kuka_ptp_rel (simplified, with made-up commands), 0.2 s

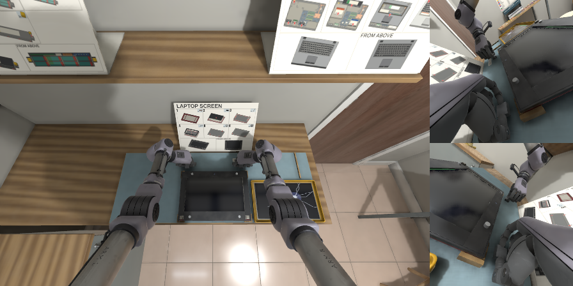R joints 31 0 40 43 -70 -95, 515 -145 12, 0 7 -100, 17 98 7, 10, tips 16 28 108, 22 61 109, 5 43 73, -11 40 65, -27 38 58. L joints 33 0 37 43 -71 -97, 515 153 12, -1 -6 -100, -15 99 -6, 10, tips 15 -28 108, 22 -62 109, 5 -43 73, -11 -40 65, -27 -38 58. Torso joints 675. Base. Head 0 64. Camera 222 0 917, 43 0 -90, 0 -100 0

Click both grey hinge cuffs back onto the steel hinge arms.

R: GRIP(0.0)
R: SET_thumb({thumb_x 1.2, thumb_y 8.9, thumb_z -5.6})
R: SET_index({index_x -0.5, index_y -7.9, index_z -5.8})
R: SET_middle({middle_x 0.0, middle_y 0.1, middle_z -1.5})
R: SET_ring({ring_x 0.0, ring_y 0.0, ring_z -1.5})
L: GRIP(0.0)
L: SET_thumb({thumb_x 1.5, thumb_y -9.0, thumb_z -6.0})
L: SET_index({index_x -1.1, index_y 7.5, index_z -6.4})
L: SET_middle({middle_x 0.0, middle_y -0.1, middle_z -1.5})
L: SET_ring({ring_x 0.0, ring_y 0.0, ring_z -1.6})
